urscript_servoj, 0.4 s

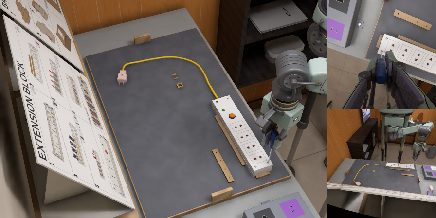R joints -104 104 69 121 69 99 -46, 519 249 153, 2 3 -100, 41 -91 -1, 14. Torso joints 606. Base. Camera 972 861 1124, -17 -63 -76, -96 28 -2
servoj([-1.8130, 1.8135, 1.2067, 2.1152, 1.2027, 1.7313, -0.8004])
rq_move(226)
set_torso([0.606])
set_base([0.000, 0.000, 0.0000])

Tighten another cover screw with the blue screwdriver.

servoj([-1.8145, 1.7928, 1.2062, 2.1073, 1.1911, 1.7289, 0.2113])
rq_move(244)
set_base([0.000, 0.000, -0.0001])
